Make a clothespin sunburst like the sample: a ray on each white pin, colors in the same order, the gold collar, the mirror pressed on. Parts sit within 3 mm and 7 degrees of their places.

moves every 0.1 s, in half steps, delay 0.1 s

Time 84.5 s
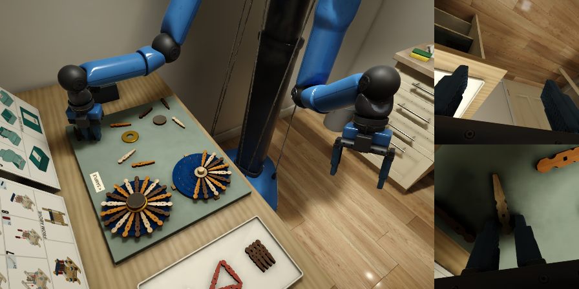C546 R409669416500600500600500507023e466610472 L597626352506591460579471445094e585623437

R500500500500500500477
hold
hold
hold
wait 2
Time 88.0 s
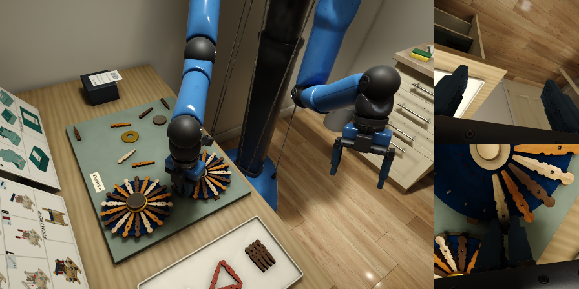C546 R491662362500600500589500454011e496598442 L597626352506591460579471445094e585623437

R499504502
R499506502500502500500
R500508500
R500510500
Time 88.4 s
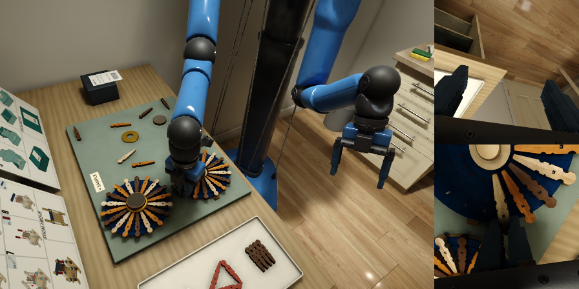C546 R491663362500600500588500453011e496598442 L597626352506591460579471445094e585623437

R500512500
R500512500
R500506500
R500502500
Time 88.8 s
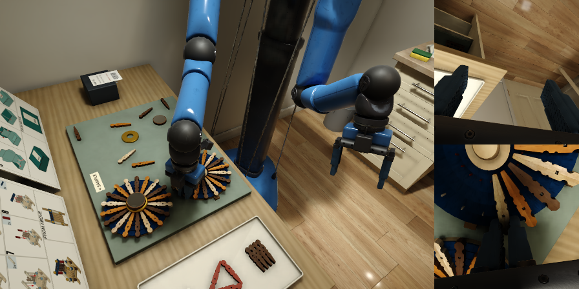C546 R491666362500600500588500453011e496597442 L597626352506591460579471445094e585623437

hold
hold
R500500500500500500510
R500500500500500500505
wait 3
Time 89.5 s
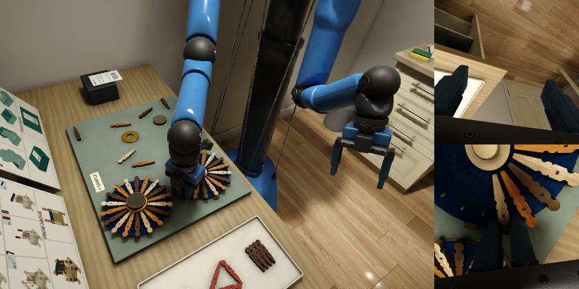C546 R491666362500600500588500453016e496597441 L597626352506591460579471445094e585623437

hold
R500492500
R500480500
R484476510500498500500
R456480526500496500500
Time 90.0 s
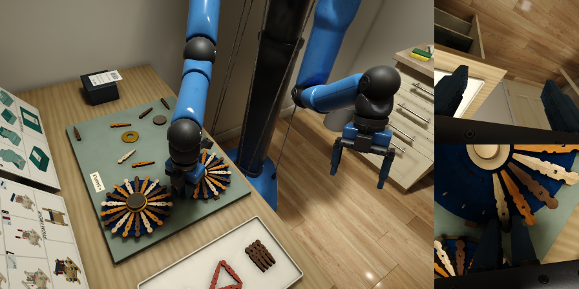C546 R491664362500600500588500453016e496597442 L597626352506591460579471445094e585623437

R430488538500494500507
R415494547500488500500
R410498550500482500500
R410500550500476500500
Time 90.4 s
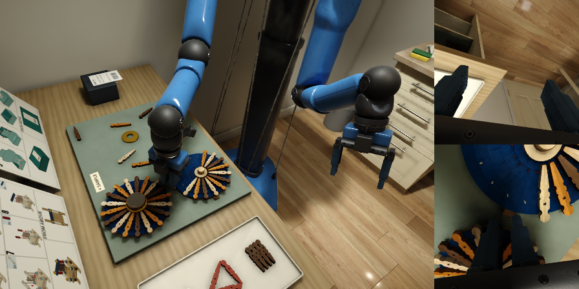C546 R477661370500600500591500458016e490603449 L597626352505591460579471445094e585623437

R408500549502470501500
R408500549502468501500
R410500550500468500500
R410502550500466500500
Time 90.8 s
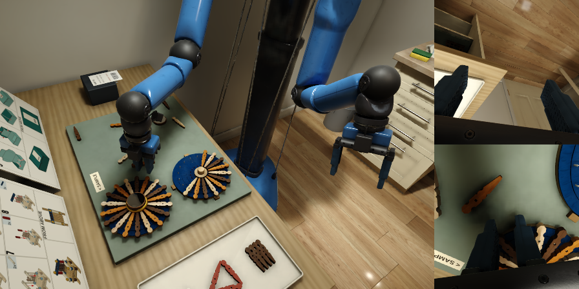C546 R457661381500600500598500479023e483607456 L597626352505591460579471445094e585623437

R408500549500466503500
R410498550500468503500
R410500550500468500500
R410500550500466500500
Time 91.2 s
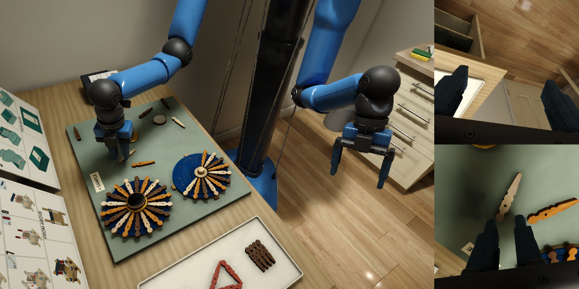C546 R437661392500600500600500504023e476609462 L597626352505591460579471445094e585623437

R410500550502466501500
R408500549502466501500
R411500549500468500500
R415504547500468500500
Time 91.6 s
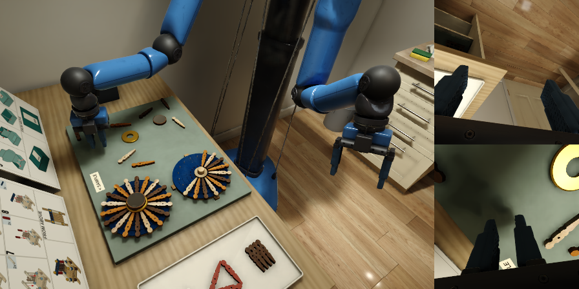C546 R416661403500600500596500530023e467607465 L597626352505591460579471445094e585623437

R426508540500472503500
R441510531500478503500
R458512523500484500500
R476512514500490500500
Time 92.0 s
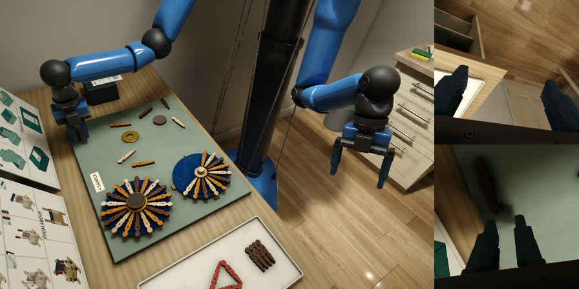C546 R400663412500600500587500549023e458604467 L596626352506591460579471445094e585623437

R489510507499494502500
hold
hold
hold
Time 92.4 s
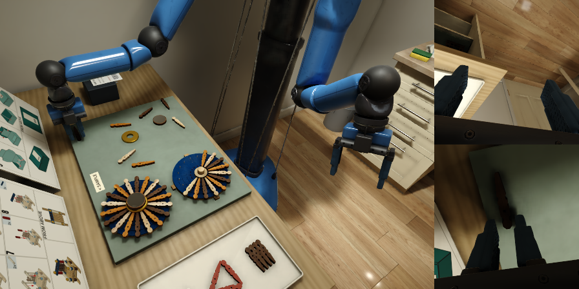C546 R396665414500600499584500554023e456603467 L597626352506591460579471445094e585623437

hold
hold
R500508500
R500518503
R500516503500498500500
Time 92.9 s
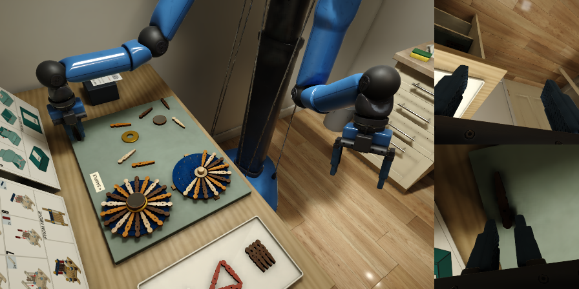C546 R397666414500600499584500554023e457603467 L597626352506591460579471445094e585623437

R502512501500498500477
hold
hold
hold
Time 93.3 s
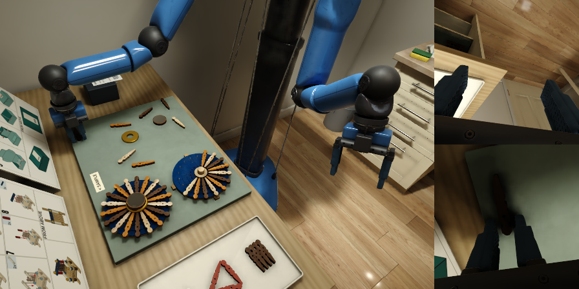C546 R397669414500600499584500554021e457603467 L597626352506591460579471445094e585623437

hold
hold
R500498500
R501486498
R508474496500502500500
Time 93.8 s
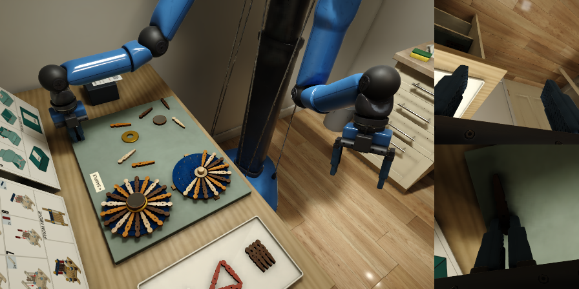C546 R397668414500600499584500554011e457603467 L597626352506591460579471445094e585623437

R534468484500506500500
R562468468501510498500
R582476456503520500500
R592486451500528500500
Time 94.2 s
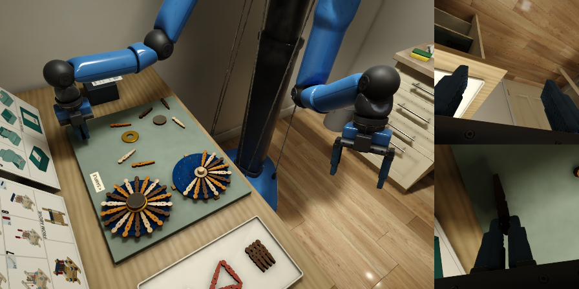C546 R406661409500600500587500549011e461605467 L596626353506591460579471445094e585623437

R593496450500536500500
R592500451500544500500
R592500451498546499500
R595500451498548499500
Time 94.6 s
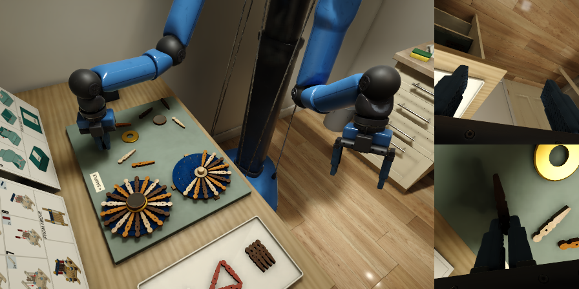C546 R427660398499600500598501521011e471608464 L597626352506591460579471445094e585623437

R595500451500548497500
R593498450498548499500
R593498450500548500500
R593500450500548500500
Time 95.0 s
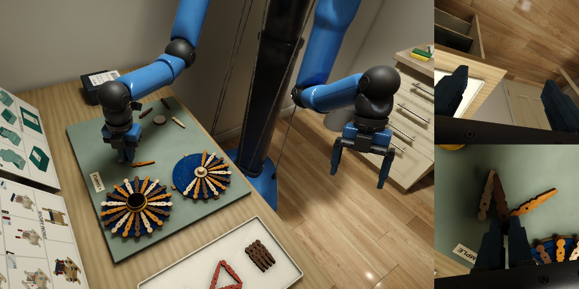C546 R448660387499600500599501484011e479609461 L597626352506591460579471445094e585623437

R593500450498548499500
R592500451498548499500
R591500453498546499500
R585500456500544500500
